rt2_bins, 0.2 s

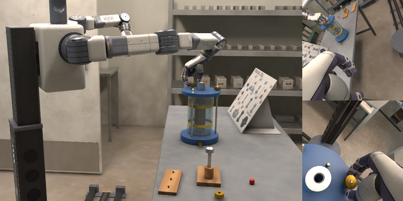R 616 -179 252, 0 0 -100, -88 48 0, 24, tips 15 27 124, 23 66 125, 7 65 125, -10 40 64, -21 39 58. L 565 457 331, 0 0 -100, 11 99 0, 39, tips 15 -20 125, 23 -73 125, 7 -74 125, -10 -40 66, -21 -39 59. Base. Camera -369 -1624 577, 46 86 -23, 88 -47 0

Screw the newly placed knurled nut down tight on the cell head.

0 128 128 128 128 126 51 232 128 127 128 128 128 128 128 128 128 128 128 127 128 128 128 128 128 128 128 128 128 152 128 128 128 128 128 128 128 128 128 128 128 128 128 128 128 128 128 128
